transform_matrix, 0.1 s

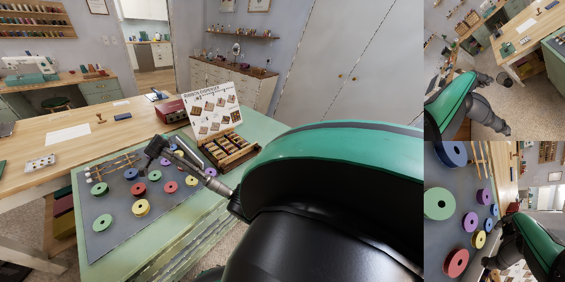R 556 -312 90, 1 -63 -77, 100 6 -4, 46, tips 15 5 124, 15 88 125, 6 44 74, -10 40 66, -21 39 60. L 397 451 455, 0 0 -100, -100 0 0, 96, tips 15 12 123, 21 -106 124, 4 -106 125, -13 -107 122, -28 -104 102. Base. Head -48 37. Camera 102 -64 562, 50 -59 -63, -74 -67 4
right matrix: -0.070 0.998 0.008 0.556 0.772 0.059 -0.632 -0.312 -0.631 -0.038 -0.775 0.090; gripper: 0.046; thumb: 0.015 0.005 0.124; index: 0.015 0.088 0.125; middle: 0.006 0.044 0.074; ring: -0.010 0.040 0.066; little: -0.021 0.039 0.060
left matrix: 0.001 -1.000 0.004 0.397 -1.000 -0.001 0.003 0.451 -0.003 -0.004 -1.000 0.455; gripper: 0.096; thumb: 0.015 0.012 0.123; index: 0.021 -0.106 0.124; middle: 0.004 -0.106 0.125; ring: -0.013 -0.107 0.122; little: -0.028 -0.104 0.102
base: 0.000 0.000 0.000
head: -0.837 0.647

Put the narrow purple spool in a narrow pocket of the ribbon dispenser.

right matrix: -0.087 0.994 0.065 0.574 0.716 0.107 -0.690 -0.284 -0.692 -0.013 -0.721 0.079; index: 0.016 0.088 0.125; little: -0.021 0.039 0.059
left matrix: -0.002 -1.000 0.004 0.396 -1.000 0.002 0.001 0.451 -0.001 -0.004 -1.000 0.455
